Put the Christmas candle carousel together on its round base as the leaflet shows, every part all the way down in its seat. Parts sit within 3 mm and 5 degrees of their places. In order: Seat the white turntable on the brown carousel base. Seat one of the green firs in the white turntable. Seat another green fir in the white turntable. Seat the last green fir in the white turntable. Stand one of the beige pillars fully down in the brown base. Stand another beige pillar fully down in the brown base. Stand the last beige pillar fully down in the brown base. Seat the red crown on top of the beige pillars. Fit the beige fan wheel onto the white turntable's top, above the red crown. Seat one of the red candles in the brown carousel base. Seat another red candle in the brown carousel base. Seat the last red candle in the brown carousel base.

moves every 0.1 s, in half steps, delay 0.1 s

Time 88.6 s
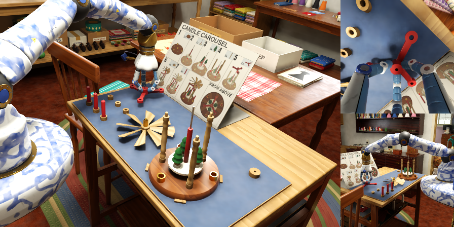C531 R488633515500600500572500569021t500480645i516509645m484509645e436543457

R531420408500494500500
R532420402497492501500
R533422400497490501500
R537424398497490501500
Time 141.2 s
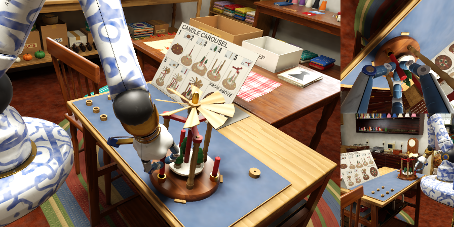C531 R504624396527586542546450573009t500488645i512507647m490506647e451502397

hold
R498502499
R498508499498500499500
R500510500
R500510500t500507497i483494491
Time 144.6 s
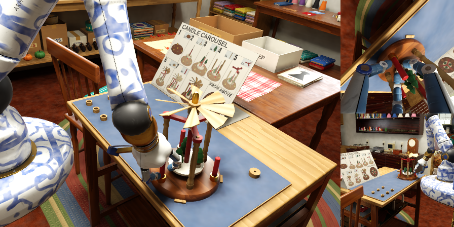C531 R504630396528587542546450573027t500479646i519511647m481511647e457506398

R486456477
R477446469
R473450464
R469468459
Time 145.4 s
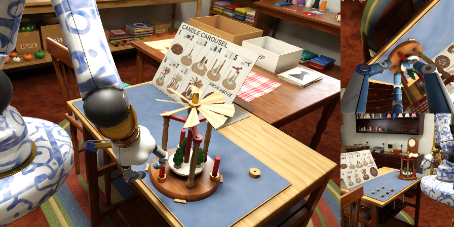C531 R492617381528587542546450573028t500478646i519511646m481511647e441497388

hold
hold
hold
hold
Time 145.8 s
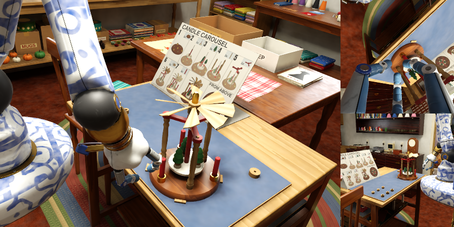C531 R491618380527587541547450573028t500478646i519511646m481511647e441497387

hold
hold
hold
hold
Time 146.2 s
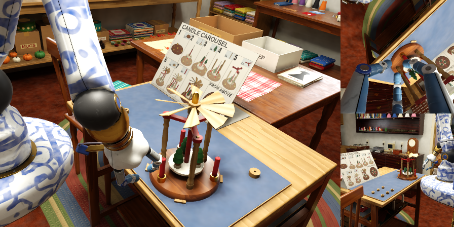C531 R492618380527587541547450573028t500478646i519511646m481511647e441497387

hold
hold
hold
hold
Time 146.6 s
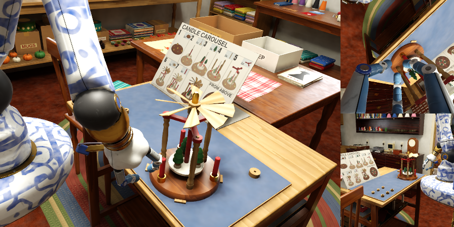C531 R492618380527587541547450573028t500478646i519511646m481511647e441497387

done
